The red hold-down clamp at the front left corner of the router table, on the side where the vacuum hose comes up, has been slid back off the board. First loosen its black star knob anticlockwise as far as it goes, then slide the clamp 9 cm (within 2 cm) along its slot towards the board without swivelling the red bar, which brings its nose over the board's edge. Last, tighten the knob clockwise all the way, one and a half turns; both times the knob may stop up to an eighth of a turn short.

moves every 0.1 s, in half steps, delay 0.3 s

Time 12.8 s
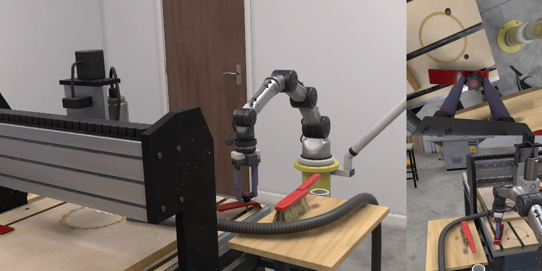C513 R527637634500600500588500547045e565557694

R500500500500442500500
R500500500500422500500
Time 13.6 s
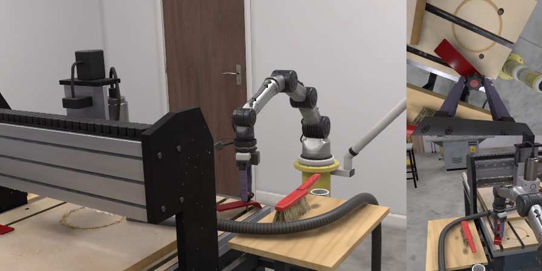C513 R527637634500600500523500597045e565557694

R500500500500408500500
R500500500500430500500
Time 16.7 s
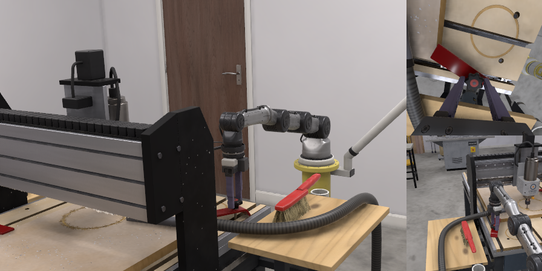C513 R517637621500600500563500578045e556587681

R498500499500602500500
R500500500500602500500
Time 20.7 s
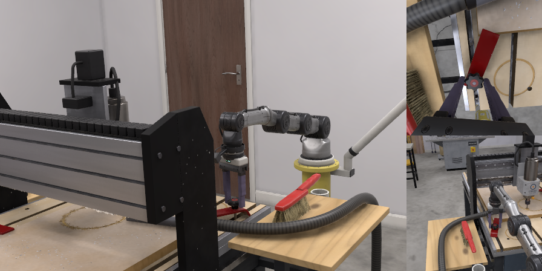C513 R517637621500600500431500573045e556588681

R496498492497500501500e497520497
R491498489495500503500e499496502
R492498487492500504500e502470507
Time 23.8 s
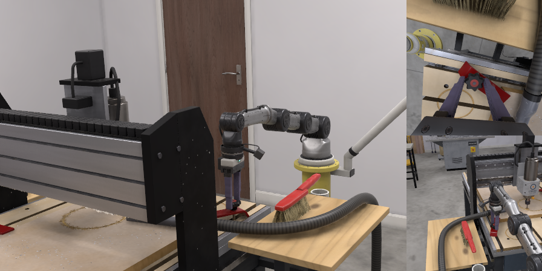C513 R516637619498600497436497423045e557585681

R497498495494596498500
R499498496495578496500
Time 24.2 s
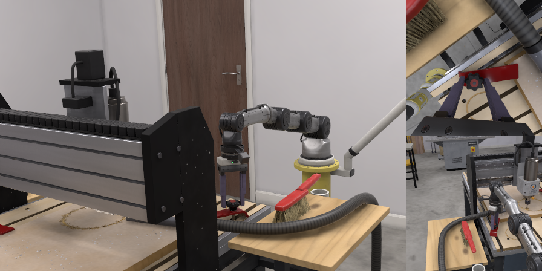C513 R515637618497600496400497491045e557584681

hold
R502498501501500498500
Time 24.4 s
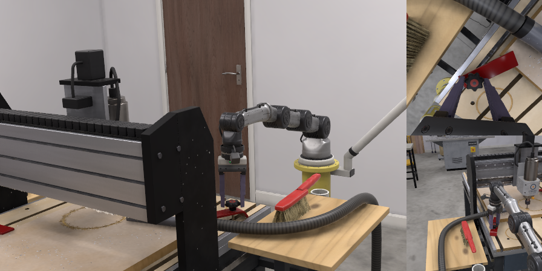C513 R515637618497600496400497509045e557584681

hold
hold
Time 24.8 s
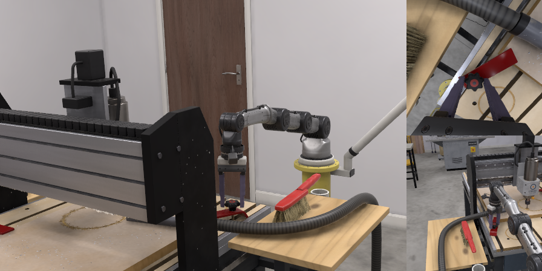C513 R515637618497600496401497512045e556587681

hold
hold
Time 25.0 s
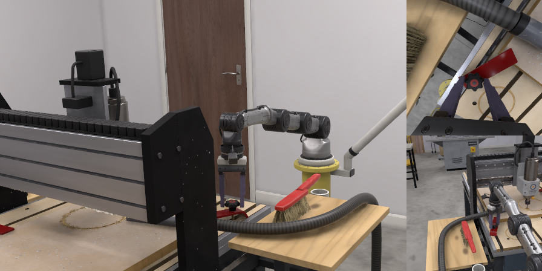C513 R515637618497600496401497512046e556586681

R499502502500494500500
R499502502500468500500
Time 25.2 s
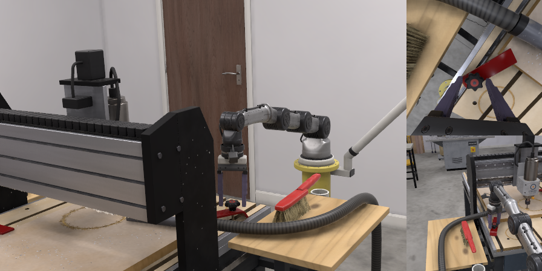C513 R515637618497600496401497512055e557586681

R500500500501438503500
R500502500503414503500
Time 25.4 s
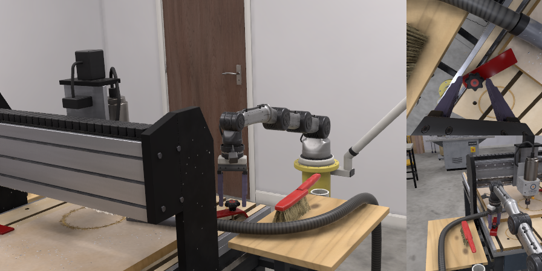C513 R515637618497600496401497510055e557585681

R500500500504400506500
R500502500503394505500
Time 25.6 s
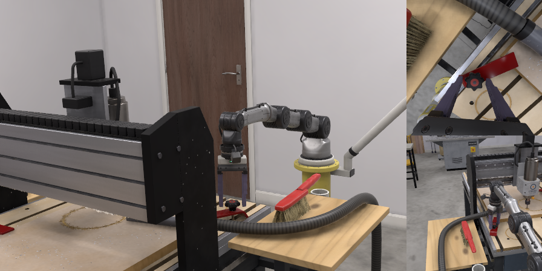C513 R515637618497600495401497488055e557584681

R500500500503394505500
R499500502504394506500
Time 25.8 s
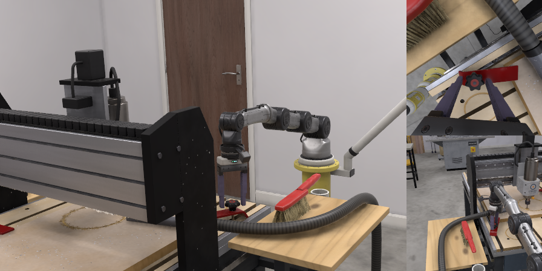C513 R515637618497600496408496461055e556586681

R500498500503394505500
R502500501503394503500
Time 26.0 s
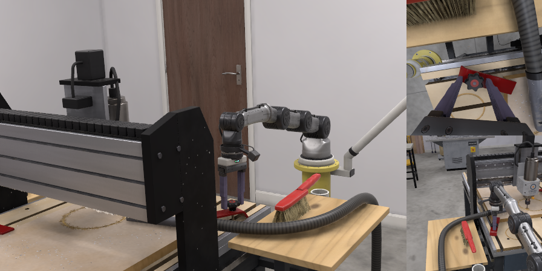C513 R515637618497600495438495421055e557585681

R500500500504392506500
R500502500504392506500
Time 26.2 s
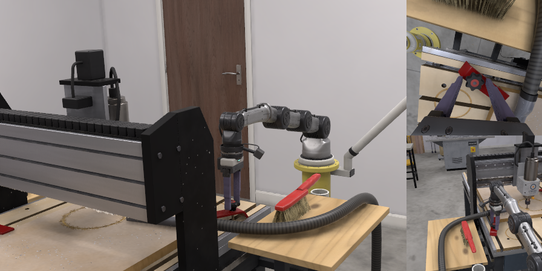C513 R515637618497600495474495404055e557585681

R500500500503394505500
R500500500503394505500
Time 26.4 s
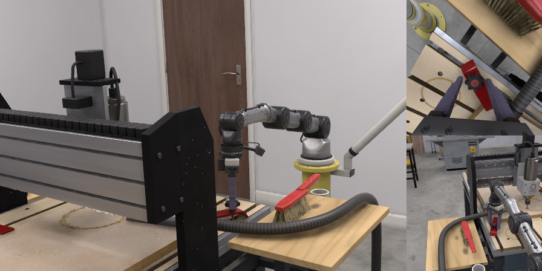C513 R515637618497600496515496401055e556585681

R500500500503394505500
R500502500504394506500
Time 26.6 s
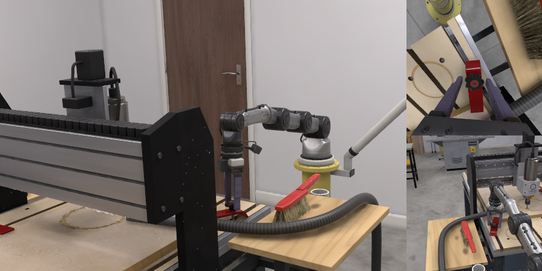C513 R515637618497600495552498415055e556585681

R500500500504392506500
R502500501503392505500
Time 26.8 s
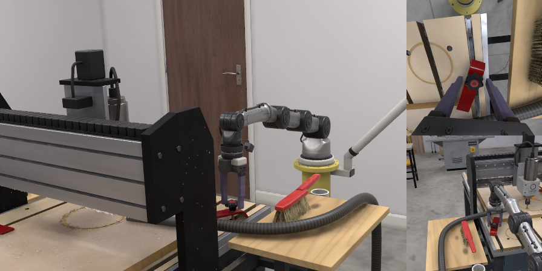C513 R515637618497600495582499442055e557585681

R500500500503396505500
R498498499503406505500
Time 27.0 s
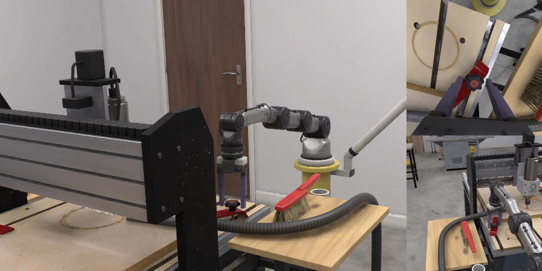C513 R515637618497600496598502479055e556586681

R500500500503422503500
R500500500501456503500
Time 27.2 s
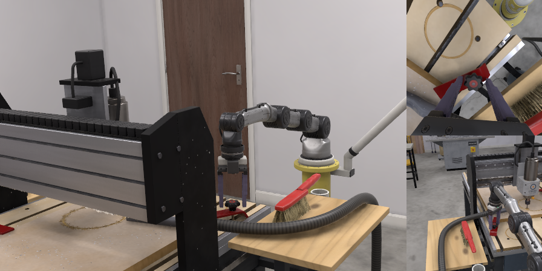C513 R515637618497600495598504519055e557584682

R500502500502486501500
R500500500500498500500
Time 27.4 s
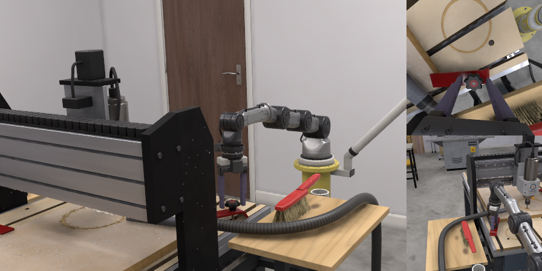C513 R515637618497600495588505548055e556585681

R500502500500500500460
R500496500500500500460
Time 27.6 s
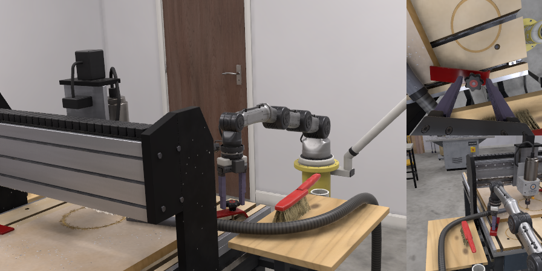C513 R515637618497600496585505553055e556586681

R502502501500500500460
R502502501500500500490
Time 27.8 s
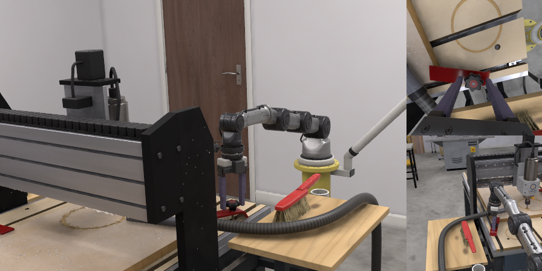C513 R515637618497600495585505553046e556586681

R500502500500506500490
R500502500499530497490
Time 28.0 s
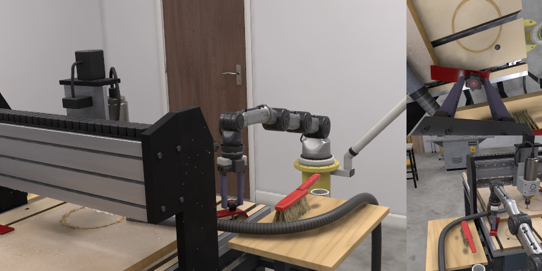C513 R515637618497600496584505553045e557585681

R500502500499558497500
R500502500497582495500
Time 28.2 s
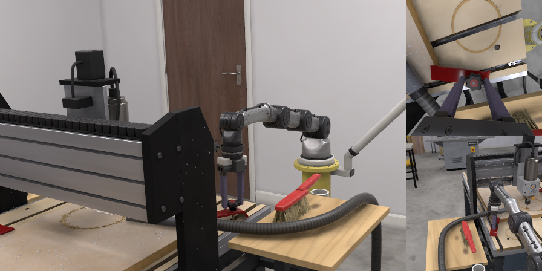C513 R515637618497600496585505553045e557584681

R500502500497594495500
R502502501498598493500
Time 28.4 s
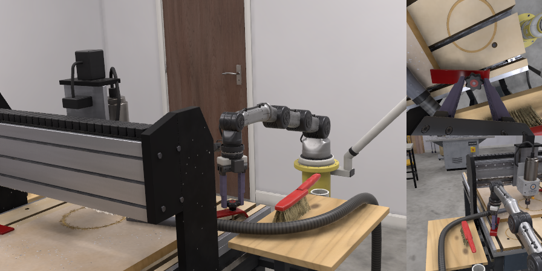C513 R515637618497600496594505533045e557584681

R503502503496600492500
R503502503496600492500
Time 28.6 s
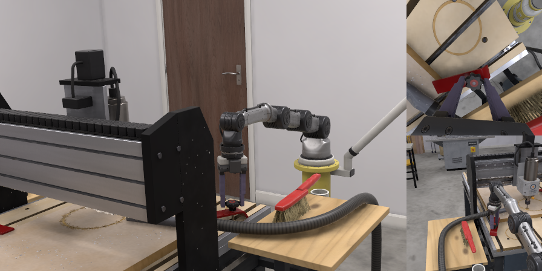C513 R515637618496600495600504507045e557585681

R501502503496600492500
R502500501494600492500
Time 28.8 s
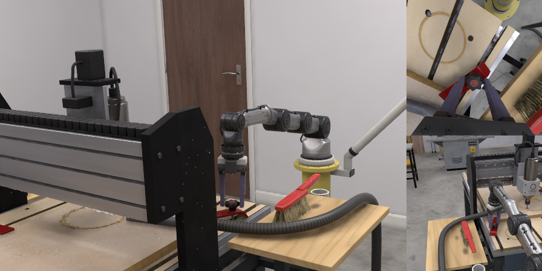C513 R515637618495600496592503461045e557585681

R500500500494600492500
R500500500494600492500
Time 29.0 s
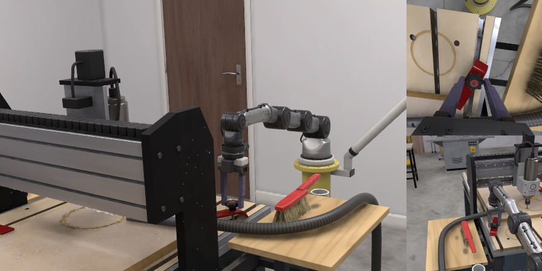C513 R515637618495600497571501430045e557586681

R499500497492600493500
R497500497491600495500
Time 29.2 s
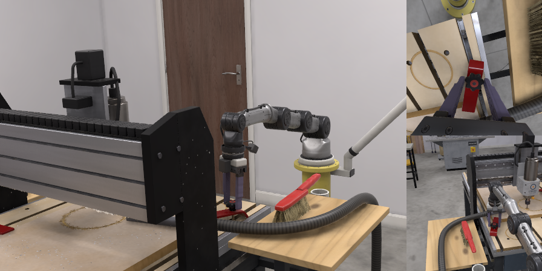C513 R516637618496600497540499408045e557587681

R496500494491600495500
R494498494491600495500
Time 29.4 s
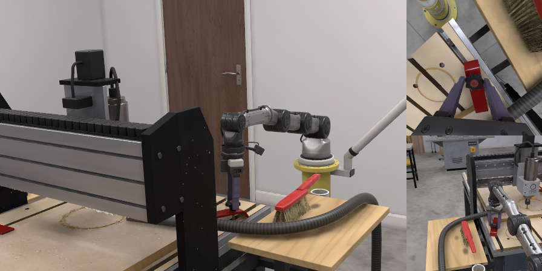C513 R516637619497600498503498400045e557586681

R494498492492600497500
R494498494492600497500
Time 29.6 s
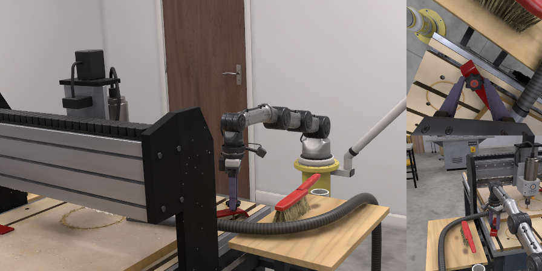C513 R516637619497600498466497406045e557585681

R494498494492600497500
R494498494494600498500
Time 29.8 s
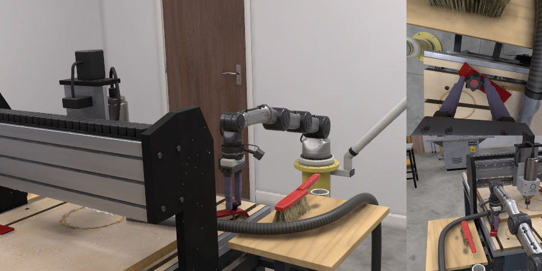C513 R516637619498600498433497425045e557587681

R496498494496600499500
R496498494495600496500
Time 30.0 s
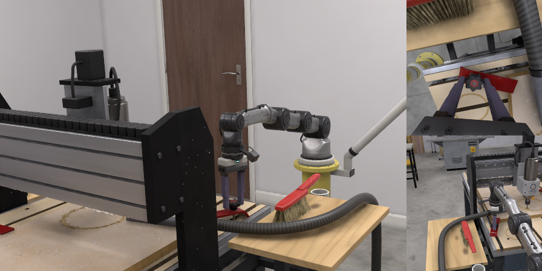C513 R516637619498600496410497456045e556585681

R497498495495594496500
R497498497494560498500
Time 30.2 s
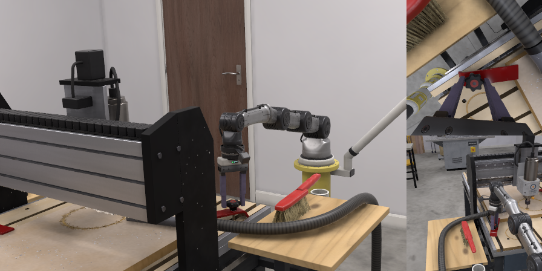C513 R516637619497600497400497492045e557586681

hold
R498500499500508500500
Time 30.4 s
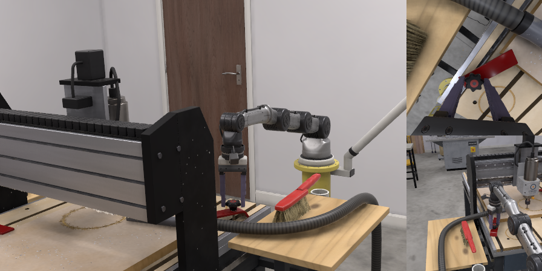C513 R516637618498600496403499525045e556587681

hold
hold
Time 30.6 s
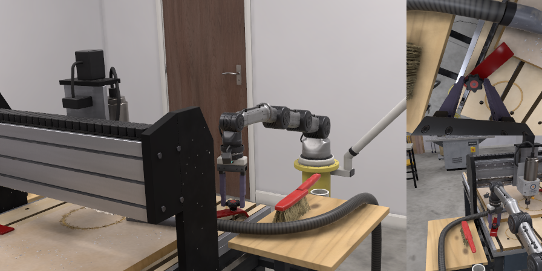C513 R516637618497600495406499534045e557583682

R498498499499504502510
hold
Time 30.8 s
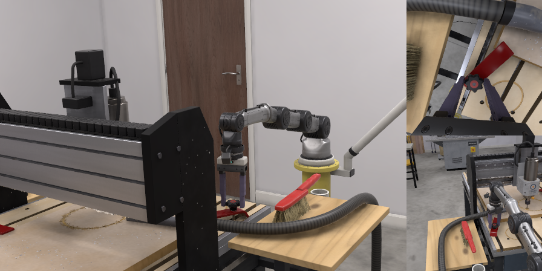C513 R516637618498600496406499534045e556586681

hold
hold
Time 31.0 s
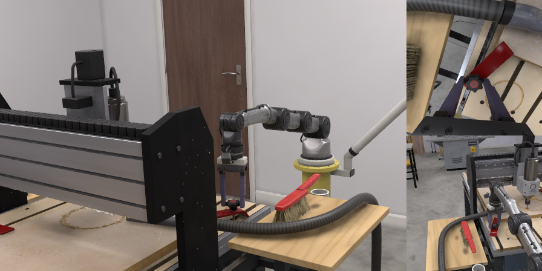C513 R516637618498600496406499534045e557585681

R501498498500500500524
R501488498495498503500
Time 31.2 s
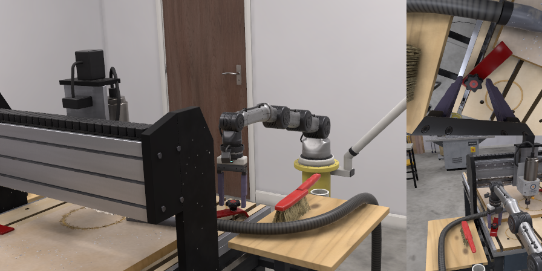C513 R515637618497600496407499536055e557584681

R500474500489498509500
R501454504480498515500
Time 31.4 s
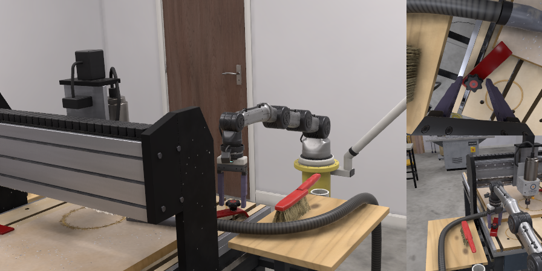C513 R515637618497600495407499536069e557585681

R504446508476496515500
R507438511473496518500
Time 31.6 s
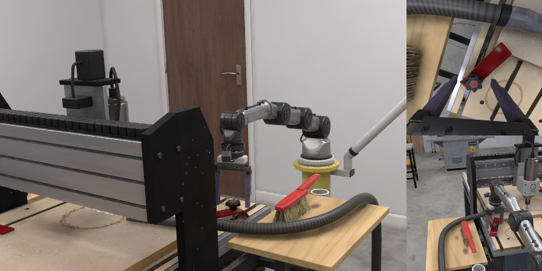C513 R515635618495600493406498535079e557582682

R508440513473496518500
R511440516473496518500
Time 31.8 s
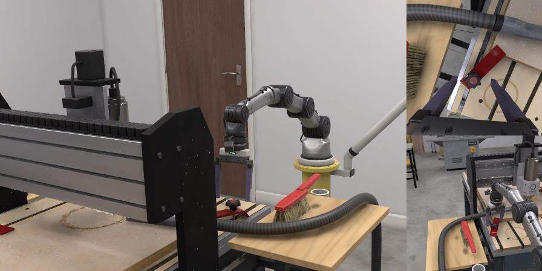C513 R516628619488598482406495534079e563562691

R513442519475496519500
R514442521475496519500
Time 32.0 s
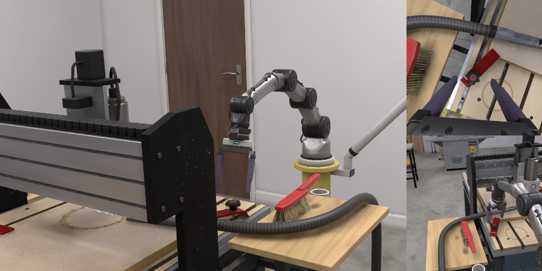C513 R517622620482594472406492533079e567551698

R515446524473496518500e541438566
R514458521478498516500
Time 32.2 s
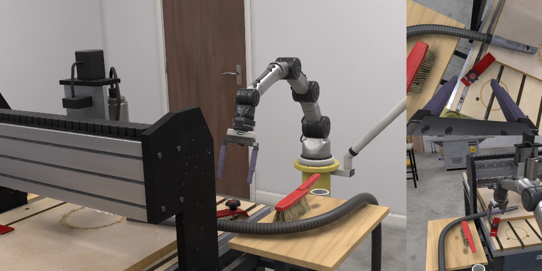C513 R518616622475589463406488533079e572543705

R510472516486498510500
R506486508494498504500
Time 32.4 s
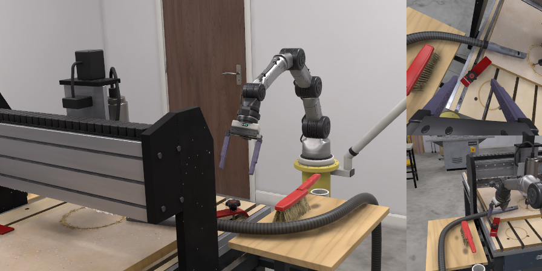C513 R520610625470583453407485533079e577536713

hold
R500500500500500500500
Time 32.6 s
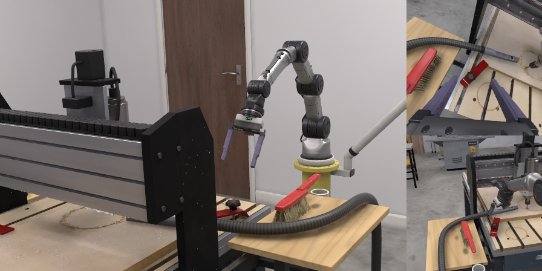C513 R521606627467579448407483533079e580533717

hold
hold
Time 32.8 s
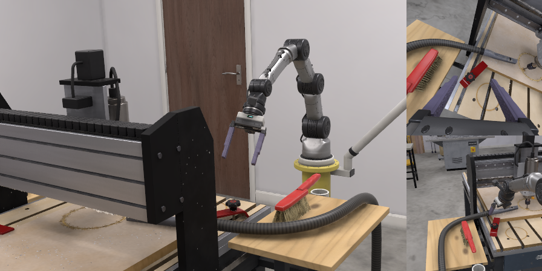C513 R521606627466578448407482533079e580533718

hold
hold
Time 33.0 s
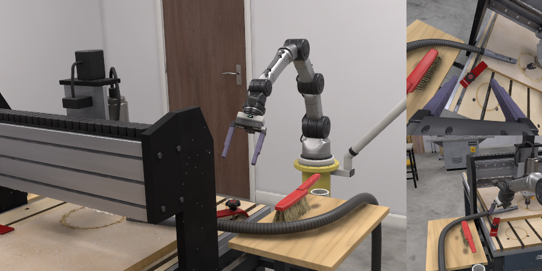C513 R521606627466578447407482533079e580533718

hold
hold
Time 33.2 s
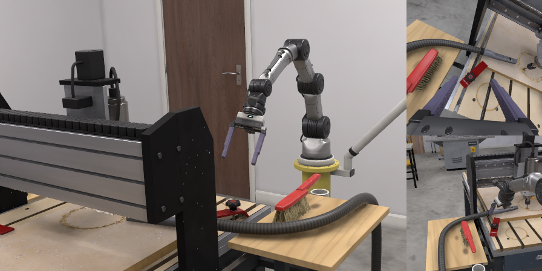C513 R521606627466578448407482533079e580533718

hold
hold
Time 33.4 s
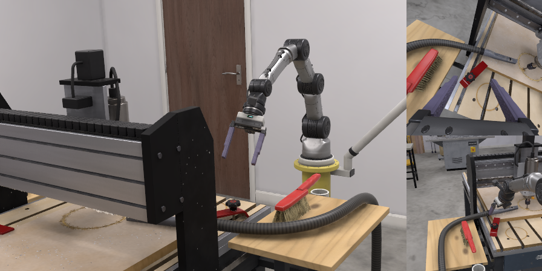C513 R521606627466578448407482533079e580533718

hold
hold
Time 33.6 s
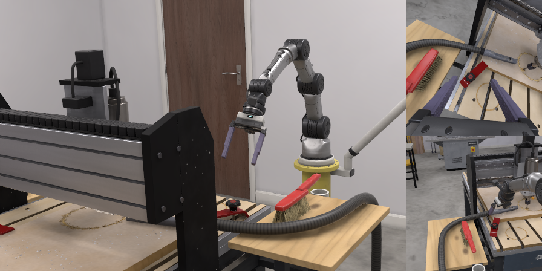C513 R521606627466578448407482533079e580533718

done
